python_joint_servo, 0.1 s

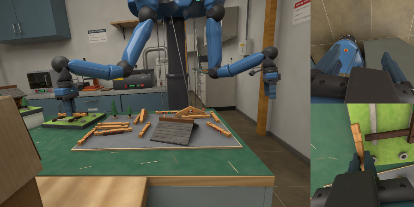R joints 54 29 76 0 -104 57, 390 -640 75, 0 0 -100, -94 35 0, 13. L joints 35 -5 118 0 -108 27, 352 405 57, 7 5 -100, 88 -47 4, 94. Torso joints 789. Base. Camera 1175 -316 271, -97 9 -23, 11 99 -7
right.servo_j([0.940, 0.506, 1.318, 0.001, -1.823, 0.989])
right.gripper.move(0.013)
left.servo_j([0.610, -0.086, 2.060, 0.001, -1.888, 0.473])
left.gripper.move(0.094)
torso.move(0.789)
base.move(0.000, 0.000, 0.000)

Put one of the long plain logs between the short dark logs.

right.servo_j([1.032, 0.541, 1.259, 0.001, -1.799, 0.921])
right.gripper.move(0.000)
